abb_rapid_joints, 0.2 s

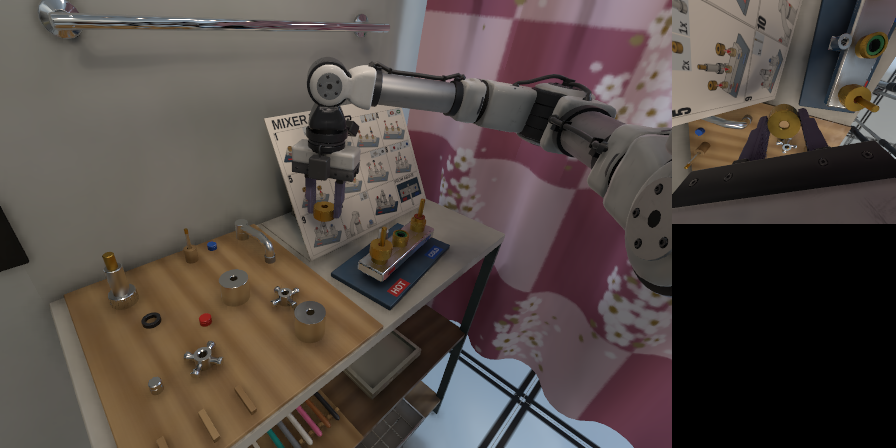R joints 49 88 -86 110 90 -95 -69, 709 48 133, 0 -1 -100, -77 -64 1, 40. Torso joints 655. Base. Camera 232 351 451, 70 -49 -53, -54 -84 5
MoveAbsJ [48.7,88.3,-85.5,109.6,89.9,-95.2,-68.7], vmax, fine, tool0;
g_MoveTo 40.5;
Set_torso [654.6];
Set_base [0.0,0.0,0.0];

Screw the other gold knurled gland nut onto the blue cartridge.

MoveAbsJ [56.7,89.1,-84.2,112.6,91.4,-96.1,-91.9], vmax, fine, tool0;
g_MoveTo 30.7;
Set_torso [651.1];
